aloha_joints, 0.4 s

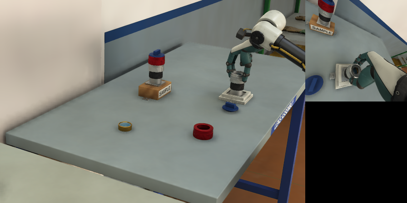R joints 24 23 92 6 -82 28, 539 -421 82, 0 1 -100, 86 -50 -1, 43, tips 15 18 124, 24 76 125, 6 76 125, -10 41 57, -22 41 52. Torso joints 386. Base. Camera 53 1069 575, 44 -82 -36, -87 -49 4
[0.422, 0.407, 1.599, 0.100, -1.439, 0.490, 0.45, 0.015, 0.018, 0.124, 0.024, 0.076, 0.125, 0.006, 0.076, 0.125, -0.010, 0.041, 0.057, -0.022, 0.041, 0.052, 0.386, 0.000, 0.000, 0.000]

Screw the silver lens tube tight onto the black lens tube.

[0.628, 0.194, 1.263, -0.468, -1.690, 1.210, 0.29, 0.019, 0.049, 0.115, 0.022, 0.059, 0.122, 0.006, 0.061, 0.121, -0.011, 0.044, 0.055, -0.021, 0.041, 0.052, 0.386, 0.000, 0.000, 0.000]
